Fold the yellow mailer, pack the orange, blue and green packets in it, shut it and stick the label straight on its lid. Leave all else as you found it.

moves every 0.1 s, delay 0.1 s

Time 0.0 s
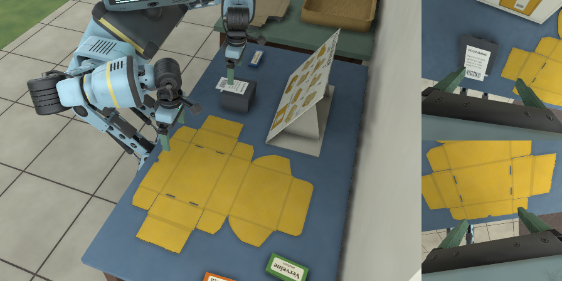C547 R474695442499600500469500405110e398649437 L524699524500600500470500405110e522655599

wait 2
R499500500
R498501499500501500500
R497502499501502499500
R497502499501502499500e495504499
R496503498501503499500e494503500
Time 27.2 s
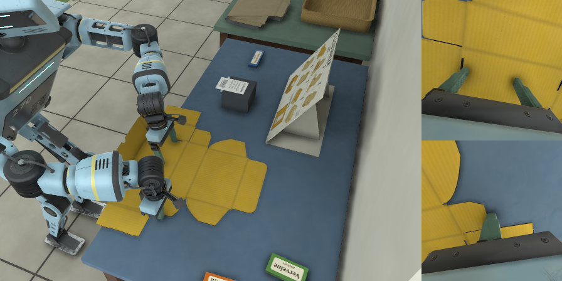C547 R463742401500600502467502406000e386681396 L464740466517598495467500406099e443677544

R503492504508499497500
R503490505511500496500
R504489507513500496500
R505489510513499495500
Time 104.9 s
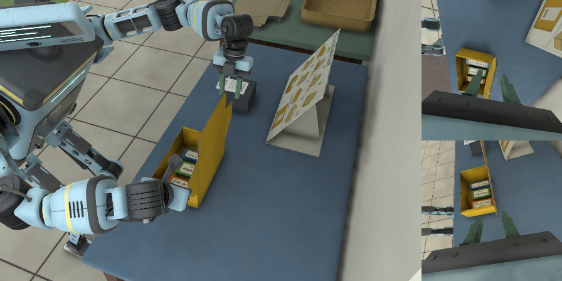C547 R482691391525573564593500464040e393666365 L516684477492598481593500464040e469648542

L500501500
R503505504500500500490 L501508499500500500490
R507514510 L503519497
R510522514 L505528495
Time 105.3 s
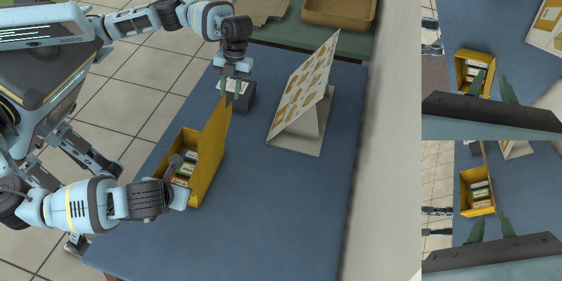C547 R483694393525573564593500464030e394668366 L517688476492598481593500464030e470650542

R511524515500501500500 L505531494
R508517512500501500470 L503524495499501499470
R503508505
L500501500500500500500
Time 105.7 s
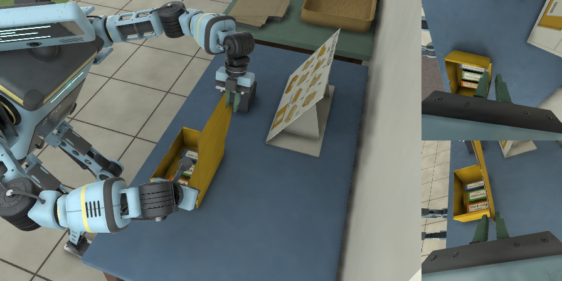C547 R487701398525573563593500463003e396672367 L518698474493598480593499463003e471654541

hold
hold
L500500500
R498500500499505500500 L498500501500495500500
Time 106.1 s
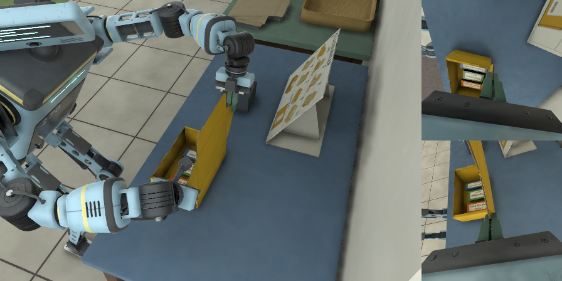C547 R487701398525573564593500463002e396672367 L518698474492598481593500463002e471654541

R495500502499513500500 L494500502500487500500
R492500504500521501500e470496479 L491499502500478500500
R490500507500528501500e465490478 L488499501500472500500
R489500509499531500500e466485481 L487499501500469500500
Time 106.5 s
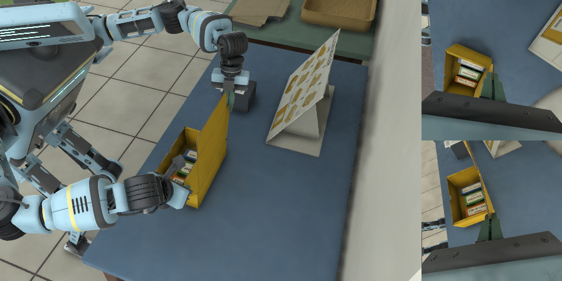C547 R484701399543573553578500437002e384670359 L515698475499598479600499492002e471652548

R490500510499529501500e475483488 L487499500500471501500e496489514
R492501510500526501500e484482494 L488499498500473501500
R494501509500526501500e491482498 L490499497500474501500
R495501510500526501500e500489501 L490500496500474500500
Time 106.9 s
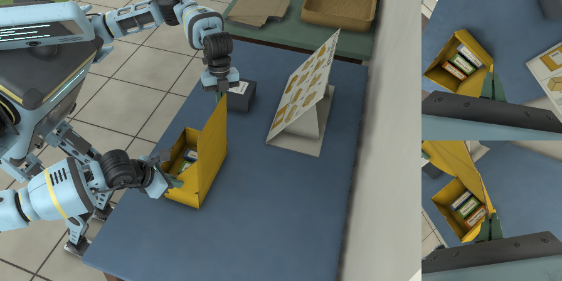C547 R480701404561573531545500411002e376663355 L509698474507598480594500534002e469648553

R496501510500525501500e507499503 L490500496500474500500
R496501510500525501500e514507505 L491499495500474501500e498495497
R497503512499529500500e523515510 L490501493499471500500e497491494
R498503514499534498500e533517516 L489500492499467498500e495485491
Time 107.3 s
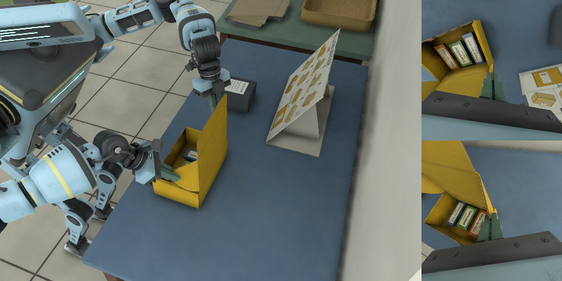C547 R478701409569572504507500400002e381665357 L505698471515598484573500568002e468644551

R498504515499535496500 L487502492497466496500e494484492
R498506514499532492500 L487504493495468493500e494485494
R496508512498527488500 L487506495493473490500e495488498
R493510508496520486500 L487508498492481487500
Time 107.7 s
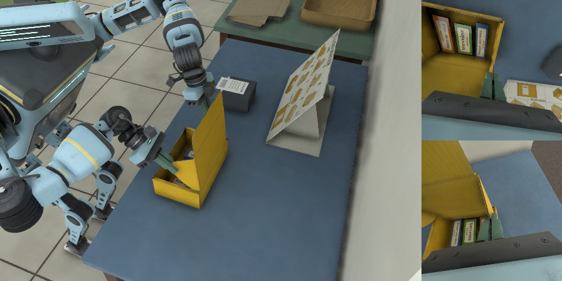C547 R477703416572563471462501407003e396669367 L499700468532594488535500594002e466638549

R491513505495513483500 L488511502491488484500e498496509
R490516502493507481500 L488514506491494481500e503508513
R489517501492503481500 L488516507492498480500
R490517500491502481500 L490516507493500481500
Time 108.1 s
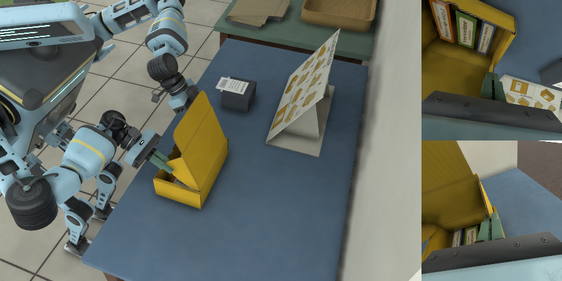C547 R473708419584537460455506411003e399677370 L493706469558579480527504596002e466639553

R492516498491501483500 L492515507494501482500
R494514497492499486500 L494514507496502485500
R495512496493499490500 L497511506498502489500
R496508495495499494500e499504500 L498507504499502493500e502505499
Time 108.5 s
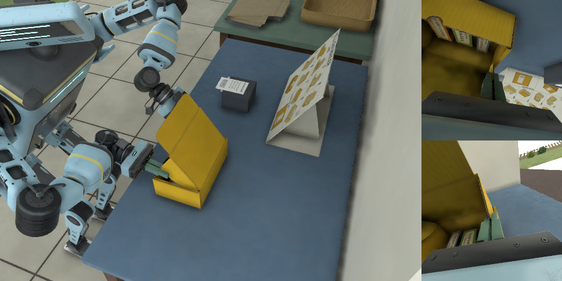C547 R470714420591512461460504408003e399684370 L490711471574562472533503594002e468644553

R498505495497500497500 L499504504500501496500e500501498
hold
L501501502
hold
hold
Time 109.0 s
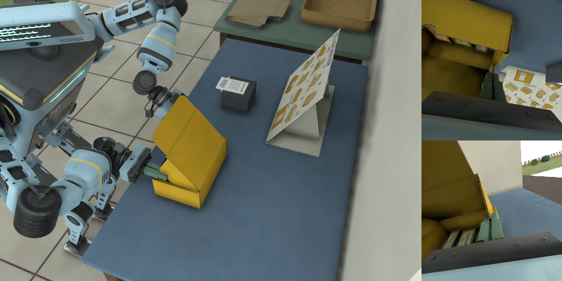C547 R469715420592509463463503407003e399684370 L490712471575559471535502594002e468643552

L506500500500501500520
L510500499501502499500
L508500500
R500501499500500500500 L500499501
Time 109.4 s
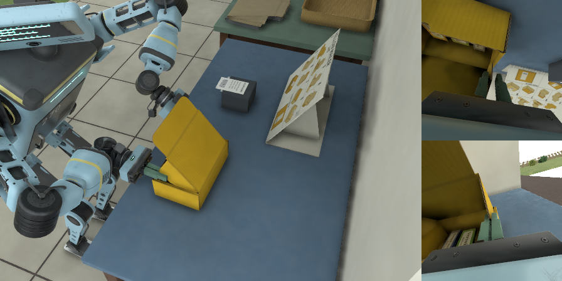C547 R469715419592509461461503408002e399684370 L493712471575559470537501593022e468644553

L484488507500501500500e498497509
R500500500 L473477515501502500500e496495519
L487477528e494498537
L509482535502502501500e492508553
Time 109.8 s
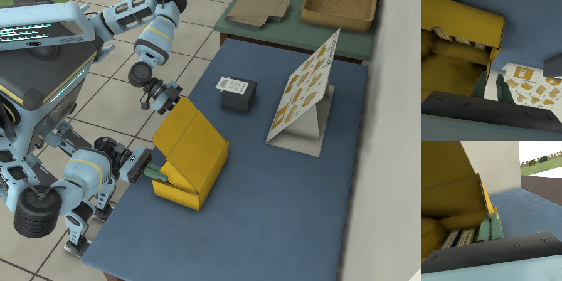C547 R469715419592509461461502408002e399684370 L486705478575559469538500592022e466643562

L517482526507510504500e487504552
R500500500 L514479512513520507500
L511476503515524508500
L510476500514524508500
